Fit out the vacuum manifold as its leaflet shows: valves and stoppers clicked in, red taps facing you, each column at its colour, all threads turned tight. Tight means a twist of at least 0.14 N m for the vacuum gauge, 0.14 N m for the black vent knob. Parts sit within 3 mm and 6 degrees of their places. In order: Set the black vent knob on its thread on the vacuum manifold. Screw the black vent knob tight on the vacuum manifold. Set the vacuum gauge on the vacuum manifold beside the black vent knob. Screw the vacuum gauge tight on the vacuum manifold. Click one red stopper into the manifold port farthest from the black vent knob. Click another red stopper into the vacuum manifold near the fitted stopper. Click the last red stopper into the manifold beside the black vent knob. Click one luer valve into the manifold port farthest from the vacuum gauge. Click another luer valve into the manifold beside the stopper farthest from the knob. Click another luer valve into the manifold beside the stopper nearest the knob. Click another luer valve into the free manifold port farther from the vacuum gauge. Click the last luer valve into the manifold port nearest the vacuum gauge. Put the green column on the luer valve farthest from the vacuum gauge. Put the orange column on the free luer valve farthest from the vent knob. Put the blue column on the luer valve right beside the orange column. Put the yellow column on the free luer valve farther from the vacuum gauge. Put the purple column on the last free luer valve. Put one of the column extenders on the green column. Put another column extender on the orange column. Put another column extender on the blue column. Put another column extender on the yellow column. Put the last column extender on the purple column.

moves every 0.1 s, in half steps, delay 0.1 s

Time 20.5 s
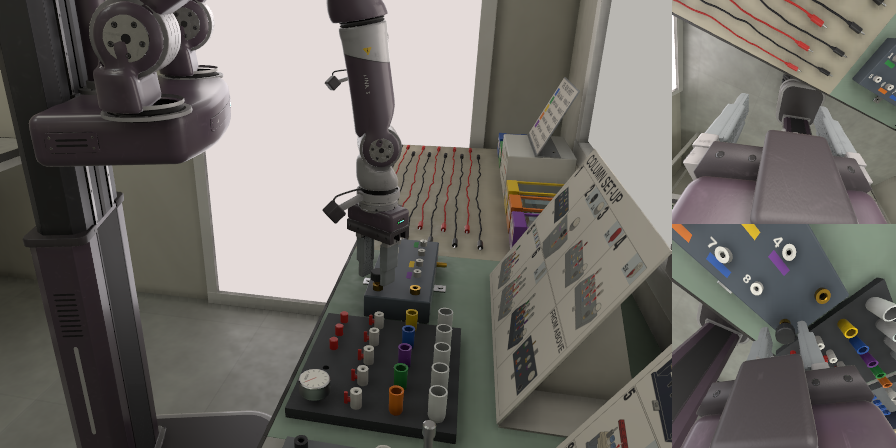C521 R518607465500600500578500437038e498483464 L521575568501600500506500400094e483459563

R497498501498390499500
R497498501500390500500
R500498500500390500500
R500498500498390499500
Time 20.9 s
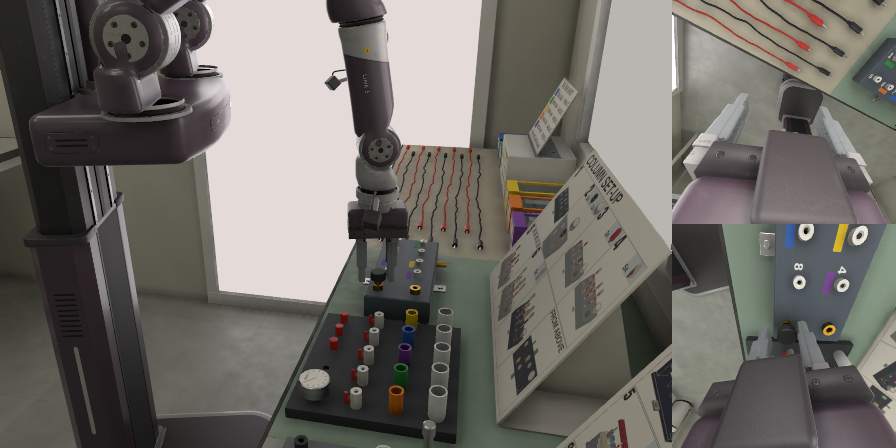C521 R518607466500600500597500523038e498483464 L521575568501600500506500400094e483459563

R498498499498388499500
R497498501500388500500
R497500501500396500500
R498500499500434500500
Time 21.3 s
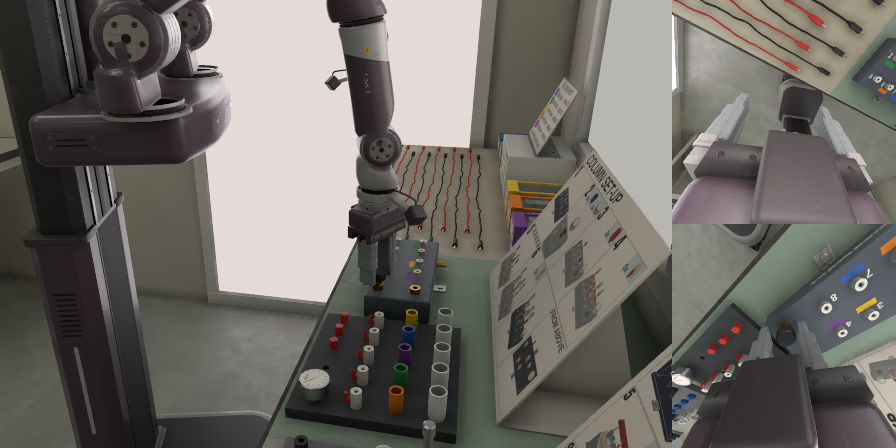C521 R518607466500600500551500586038e498483464 L521575568501600500506500400094e483459563

R498498499500474500500
hold
R497498501500500500482
hold
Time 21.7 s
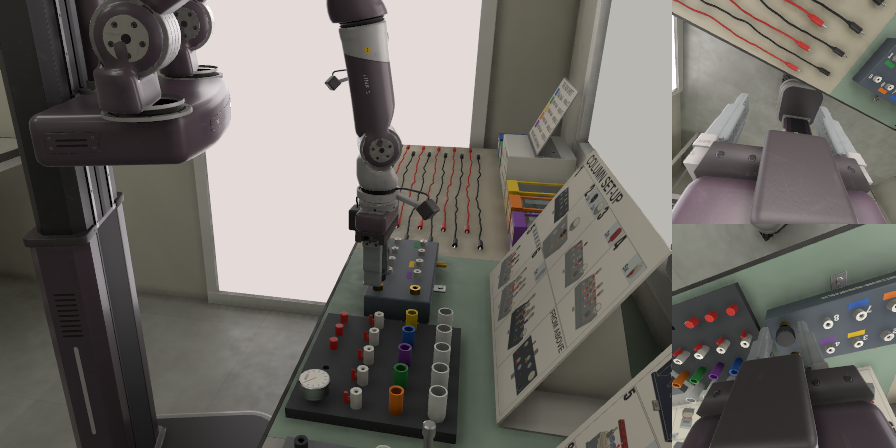C521 R518607465500600500533500594038e498483464 L521575568501600500506500400094e483459563

hold
hold
R497498498500500500495
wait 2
R497498498500546500500
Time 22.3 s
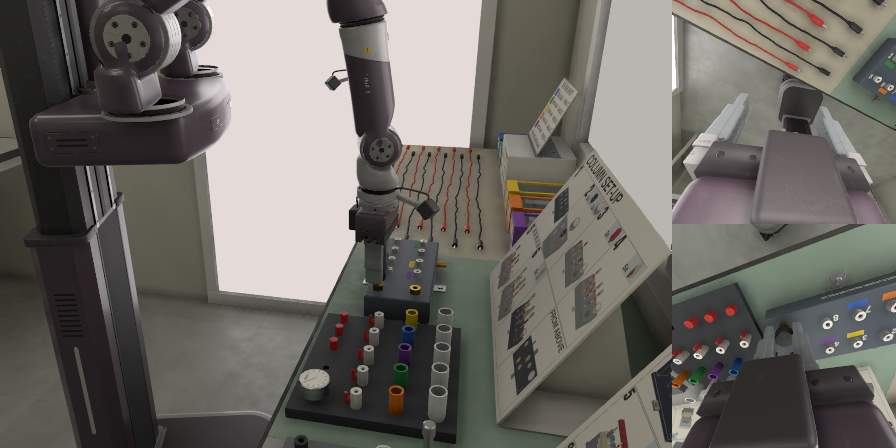C521 R518607466500600500533500595025e498483464 L521575568501600500506500400094e483459563

R497498498500590500500
R497500498500610500500
R497500498500614500500
R495500497500612500500
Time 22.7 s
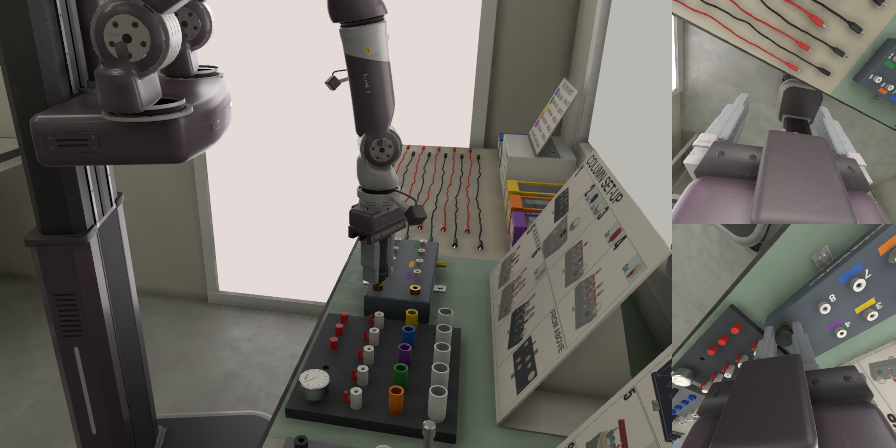C521 R518607466500600500575500567025e498483465 L521575568501600500506500400094e483459563

R495500497500612500500
R493500496501614498500
R493500496501614498500
R492500494502614501500
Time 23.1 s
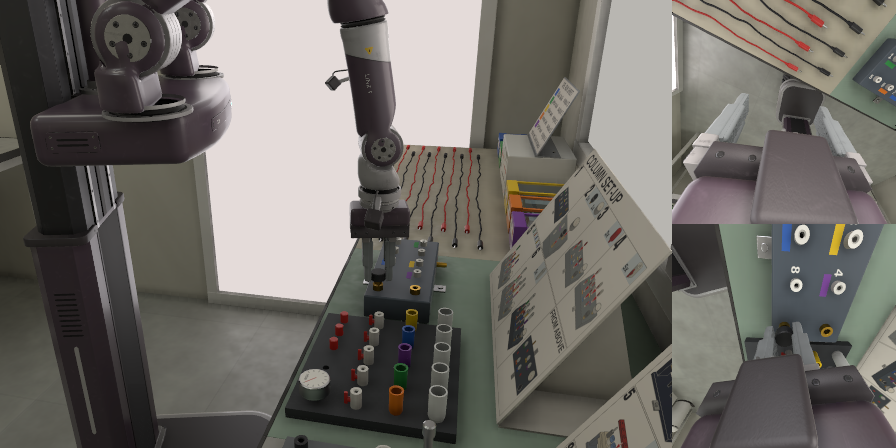C521 R518607466500600500600500492025e498483465 L522575568500600500506500400094e483459563

R491500496502614501500
R491500496502612501500
R489500495501614503500
R488500497501614503500
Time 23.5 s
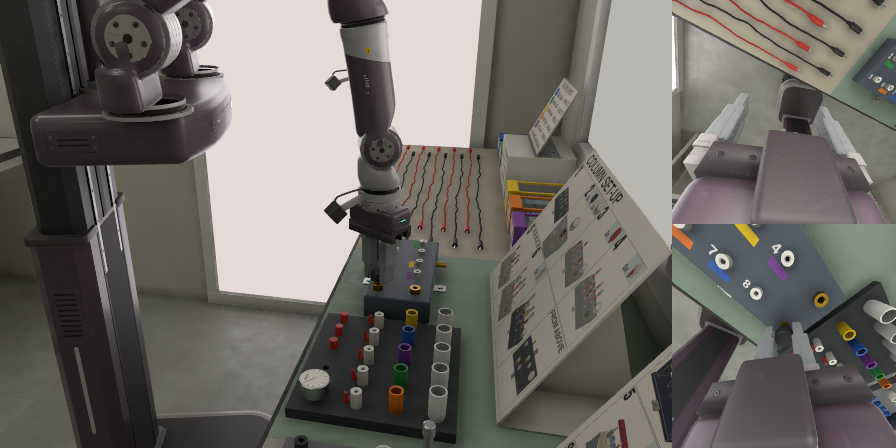C521 R519607466501600500555500416025e498483464 L522575568500600500506500400094e482459563

R488500497501612503500
R487500498503612502500
R487500498503614502500
R487500501502614504500
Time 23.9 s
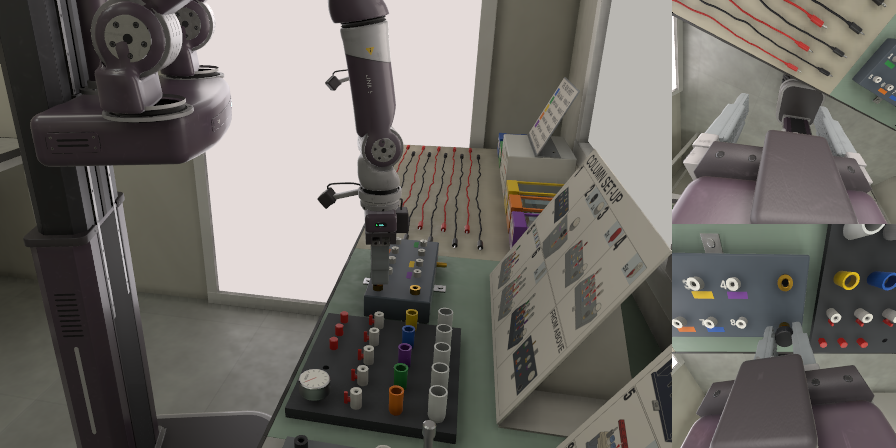C521 R519607465502600500487500401025e498483464 L522575568500600500506500400094e482459563

R487500501502614504500
R489500502503612502500
R489500502502612501500
R489500502502614501500
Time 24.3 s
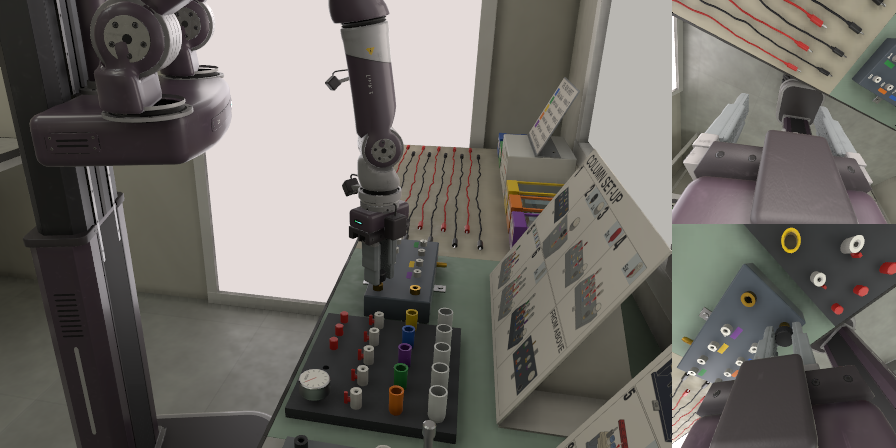C521 R519607465501600499414500449025e498483464 L522575568501600500506500400094e482459563

R491500503502614501500
R491500503503612499500
R492500504503614499500
R492500504503612499500
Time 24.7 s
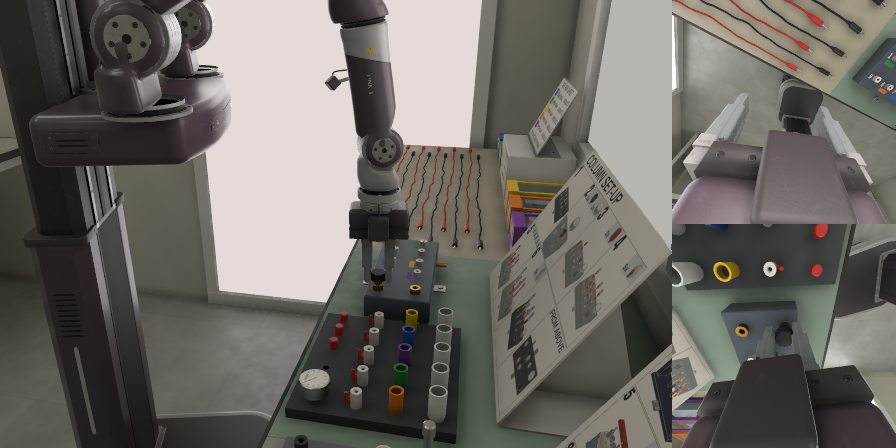C521 R518607465500600499402501518025e498483464 L521575568501600500506500400094e482459563

R493500503502614501500
R495500504502614501500
R495500504502606501513
R496500502503570499500
